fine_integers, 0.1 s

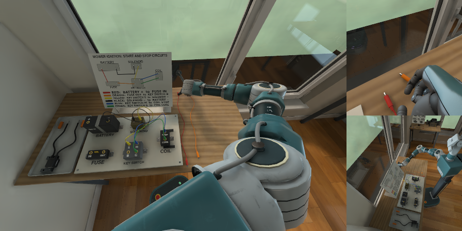R 591 -365 39, 45 28 -85, 26 -95 -18, 11, tips 17 29 107, 17 66 108, 6 44 74, -10 40 66, -22 39 60. Base. Head -29 57. Camera 114 -39 645, 47 -26 -84, -48 -88 0
59140,-36520,3865,-27943,-3036,-7266,1082,1694,2882,10664,1742,6560,10812,640,4370,7431,-966,4050,6585,-2150,3883,5963,0,0,0,-4994,10011

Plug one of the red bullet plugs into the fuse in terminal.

60938,-35806,2762,-27836,-2970,-7194,1143,1696,2834,10698,1714,6531,10785,637,4371,7442,-978,4001,6631,-2147,3865,5979,5,2,0,-4975,10004
